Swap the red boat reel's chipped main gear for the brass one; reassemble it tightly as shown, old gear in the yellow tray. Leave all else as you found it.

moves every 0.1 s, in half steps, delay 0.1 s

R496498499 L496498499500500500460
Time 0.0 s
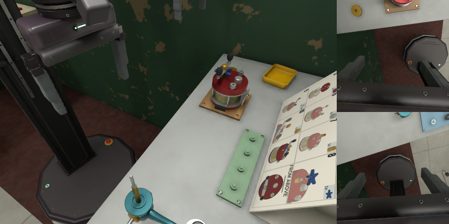C544 R467550321500600500431500428110e383525340 L516555422500600500431500428110e492437474

R482506500 L496498499500500500460
R458516499 L498498502500500500460
R434524496
R416524495 L496496501500500498460
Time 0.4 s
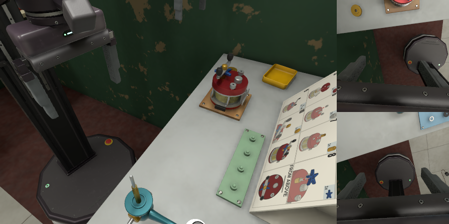C544 R461553320500600500431500428110e379526340 L516555422499600500431500428099e492437474

R406526496 L494498499500500498460
R404526496e419506536 L496498499500500500460
R406524496e422500543 L498498500500500500465
R406524496e424492545
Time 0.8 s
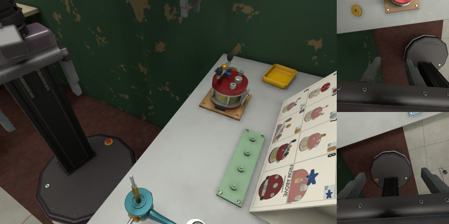C544 R440559319500600500431500428110e360529346 L515555422500600500431500428041e492437474

R406526494e424486545
R406526494
R406526494
R406526496
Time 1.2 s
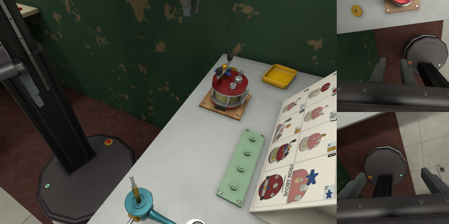C544 R420564318500600500431500428110e342526357 L516555422500600500431500428028e492438474

R406524496
R406524494
R406526494
R406526496
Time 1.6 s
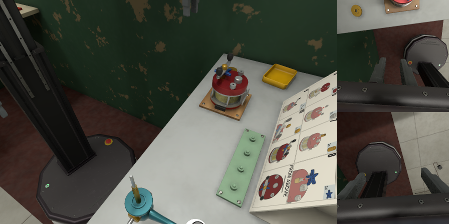C544 R399570317500600500431500428110e328517369 L515555422500600500431500428028e492438474

R416524495
R432524495
R456518498
R480508499
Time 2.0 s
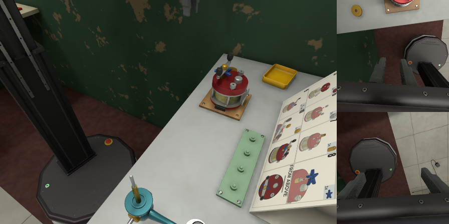C544 R383576316500600500431500428110e328507385 L515555422500600500431500428028e492438474

hold
hold
hold
hold
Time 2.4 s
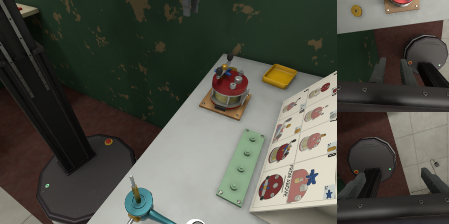C544 R382576316500600500431500428110e328506387 L516555422500600500431500428028e492438474

L496498501
R496500499 L496496501
L496496501
hold
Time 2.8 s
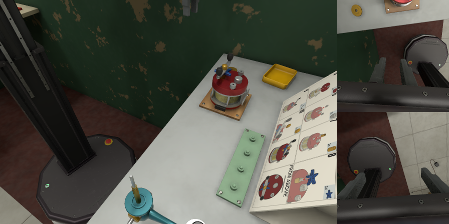C544 R381576316500600500431500428110e328506387 L515555422500600500431500428028e492437474

L496498499
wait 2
L496498498
L497500496498504500500
L495504491498508500500
L496506487496512498500
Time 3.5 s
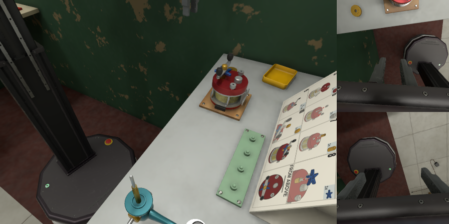C544 R381576316500600500431500428110e328506387 L515555422500600500430500428028e492437474

L496508483496516498500
L495510477496520498500
L493510473495522495500
L492512471493526495500
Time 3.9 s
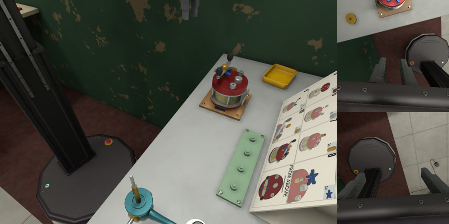C544 R381576316500600500431500428110e328506387 L515557418501600497422499437028e492442474

L490514466493530495500
L491514463491532493500
L493514459491534491500
L492514455491538489500
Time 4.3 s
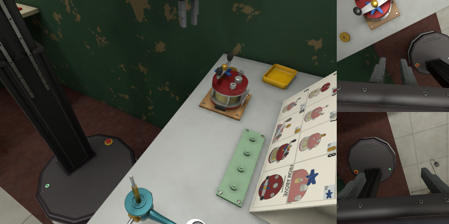C544 R381576316500600500431500428110e328506387 L513561411504599490410499456028e492448475

L490514452491540489500
L488512450492540487500
L488512448492542485500
L489510446492544483500
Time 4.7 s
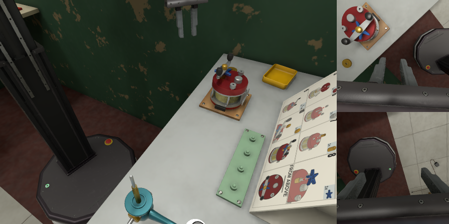C544 R381576316500600500431500428110e328506387 L512564400508598482401506485028e491460476

L489508446492544481500e488554498
L489506446493544479500e484556498
L488504448495544477500e480560497
L490502448497544475500e478560495
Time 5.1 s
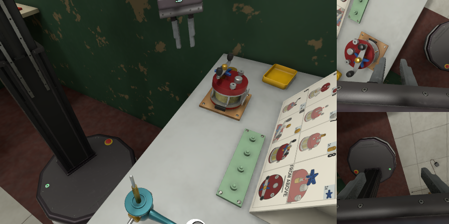C544 R381576316500600500431500428110e328506387 L510567387515595471405522523028e487476476

L490500448499542474500e475564491
L492498451501542474500e471564490
L491498457503542474500e467562490
L491498461506540472500e463562487
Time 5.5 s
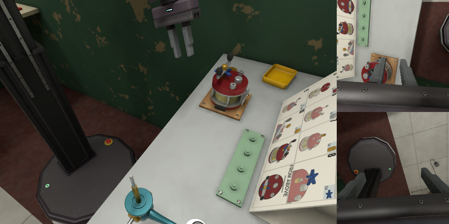C544 R381576316500600500431500428110e328506387 L508567375522591465424539552028e481490474

R498498500 L493496463507538473500e460560485
L492494467509538475500e458558483
L491496473513536475500e454556480
L491496479515536476500e452554478
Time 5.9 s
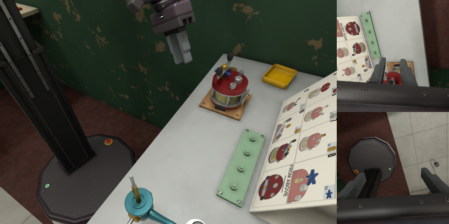C544 R381576316500600500431500428110e328506387 L507566368528588463447547571028e474500471

L492496483517536478500e449550475
L490498487519534480500e447548473
L489498491520532482500e447544471
L487500494522532485500e447540469
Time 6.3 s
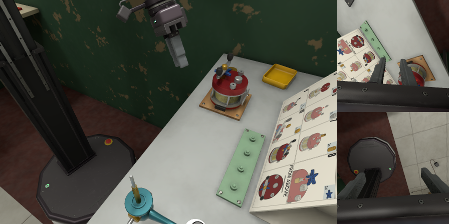C544 R381576316500600500431500428110e328506387 L506566364533588466477542587028e463512465

L484502498524534487500e445534469
L484504502526534489500e445530469
L481504506525532493500e448526467
L477504509523532497500e448524467
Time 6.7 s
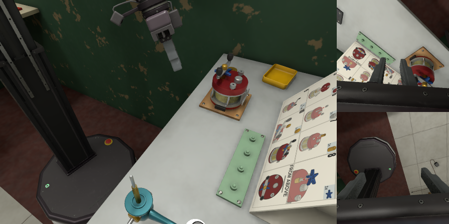C544 R381576316500600500431500428110e328506387 L503567364534590474504527596028e451520458

L475506509522532499500e450520467
L474506511522532501500e452516468
L472506513522530503500e454510468
L472506513519530506500e454510468
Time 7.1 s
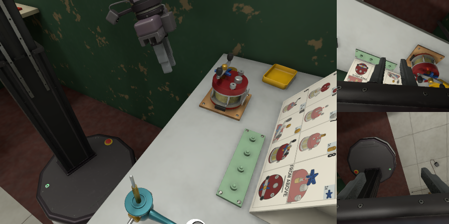C544 R381576316500600500431500428110e328507387 L497569366528594483531508595028e436525449

L470506512517530508500e456508466
L468506512517530508500e460506469
L468506512515528510500e463504471
L470504512513526510500e465502473
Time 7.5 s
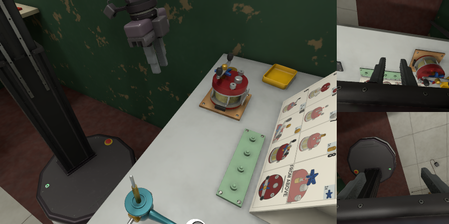C544 R381576316500600500431500428110e328506387 L491570369519598491552498586028e426526442

L470504510511524509500e469500474
L470504510511524511500e471500476
L473502509509522511500e473498478
L475502507507518509500e476498479
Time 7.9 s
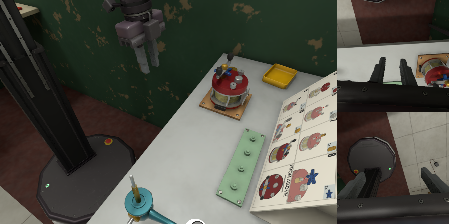C544 R381576316500600500431500428110e328507387 L484571371509599496567496574028e420526436

L477502507505516509500e480496483
L481500506503514508500e482496486
L483500506503512506500e485498488
L487500504503510504500e491498491
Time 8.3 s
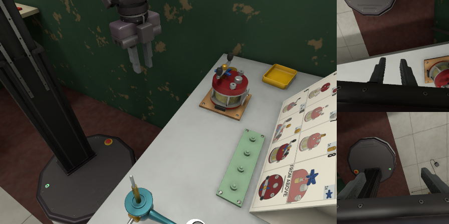C544 R381576316500600500431500428110e328506387 L480572372503600499576499565028e416525433

L492500503501506504500e493498493
L494500501
hold
L500498502
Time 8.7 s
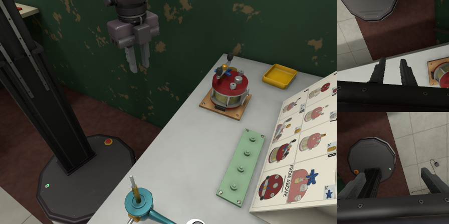C544 R381576316500600500431500428110e328506387 L478572372500600500578500562028e415525432

hold
L500498502500502500500
hold
L498500502500500500500 B504503503
B513510509
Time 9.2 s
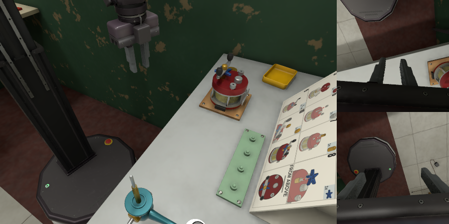C544 R381576316500600500431500428110e328506387 L478572372500600500579500562028e415525432

B524517516
B534524522
B542530526
L509502497 B547534529
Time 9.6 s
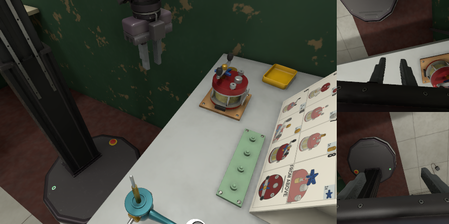C544 R395576315500600500434500425110e340506382 L490572375501600500576499565028e425525432

R502500500500500500500 B548536532
B548536532
B545534530
B539530526
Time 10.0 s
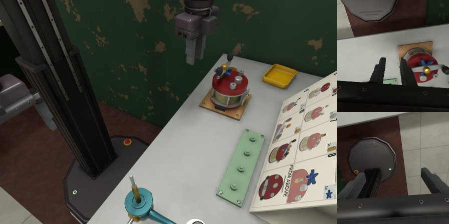C544 R431576313500600500442500419110e368506376 L519572382500600500569500572028e448525432

B532524522
B523516516
B513509508
hold
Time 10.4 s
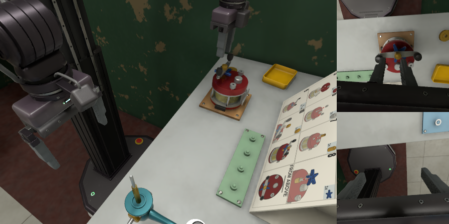C544 R457576315500600500448500415110e389506373 L539572390500600500564500577028e464525435

hold
R496500501
hold
hold
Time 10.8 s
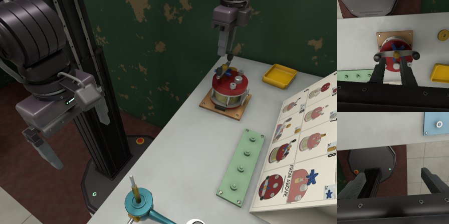C544 R455576315500600500448500415110e389506373 L538572390500600500564500577028e464525435

hold
hold
hold
hold
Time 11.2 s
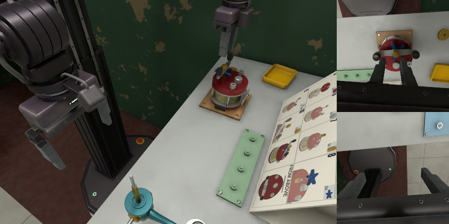C544 R456576314500600500448500415110e389506373 L539572390500600500564500577028e464525435

L502506505500506500500
L509516510500510500500
L507530509
L502540505
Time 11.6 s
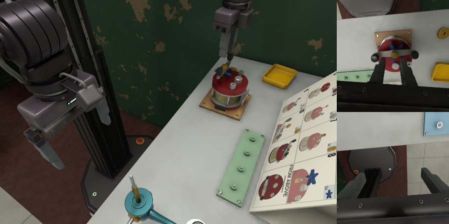C544 R456576314500600500448500415110e389506373 L540575391500600500567500574028e466526436

L497540501
L497536501
L497528501
L497518501
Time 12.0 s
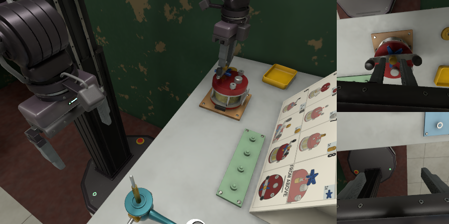C544 R456576314500600500448500415110e389506373 L540583391500600500567500574028e468526440

L498508499
L498502499
hold
L497498501500500500472
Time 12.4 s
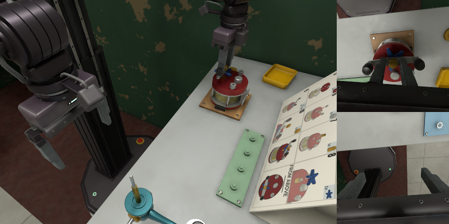C544 R456576314500600500448500415110e389506373 L540585391500600500567500574028e469526442

hold
hold
L499500502
hold
hold
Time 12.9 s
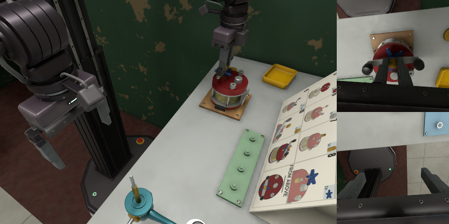C544 R456576314500600500448500415110e389506373 L540585391500600500567500574016e469526442

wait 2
L498500499498452499500
L498500499498402499500
L498500499500386500500
L500500500500384500500
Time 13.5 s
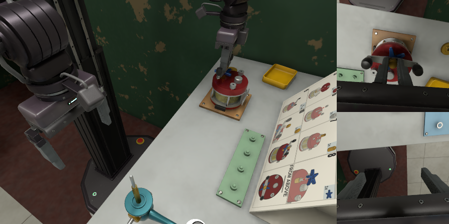C544 R456576314500600500448500415110e389506373 L540585391500600500536500593016e469526443

L500500500500386500500
L499500502500386500500
L499500502500386500500
L499500502500386500500
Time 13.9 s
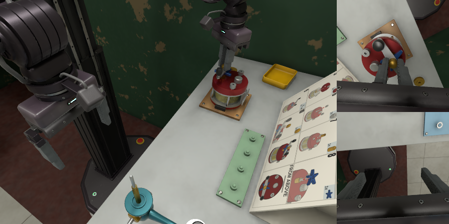C544 R456576314500600500448500415110e389506373 L540585391500600500450500586016e469525446

L499500502500386500500
L499500502500386500500
L497500501500386500500
L497500503500386500500
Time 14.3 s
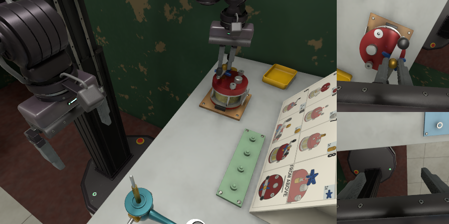C544 R456576314500600500448500415110e389506373 L540585391500600500401500515016e471525448

L497500503500386500500
L497500503500386500500
L497500503500386500500
L495498502500386500500
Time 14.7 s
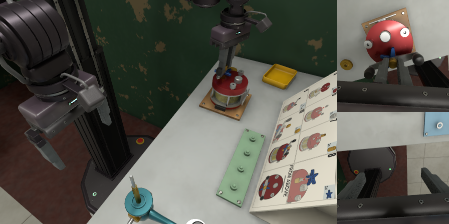C544 R456576314500600500448500415110e389506373 L541585391500600500426500433016e474526448

L495498502499386502500
L496498501499386502500
L496498501499384502500e535506491
L496498501500386500500
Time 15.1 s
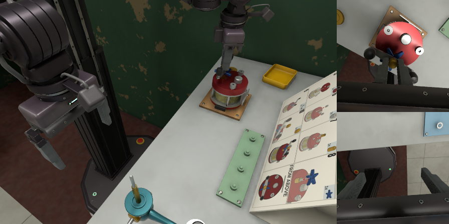C544 R456576314500600500448500415110e389506373 L541585391500600500516500401016e481527447

L496498501500386500500e510502497
L496498501497386501500e492500497
L496498501498386499500e497500497
L496498499500386500500e500500500
